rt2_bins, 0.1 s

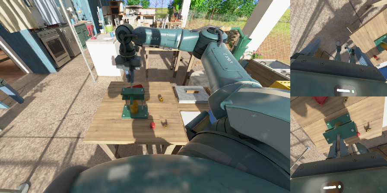R 494 -235 279, 0 0 -100, -69 -72 0, 9. L 541 232 329, 0 0 -100, 0 -100 0, 110. Base. Head -35 43. Camera 97 -48 567, 59 -42 -69, -58 -82 0

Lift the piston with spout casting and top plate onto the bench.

0 128 128 140 128 128 128 255 128 128 128 128 128 128 0 128 128 128 128 128
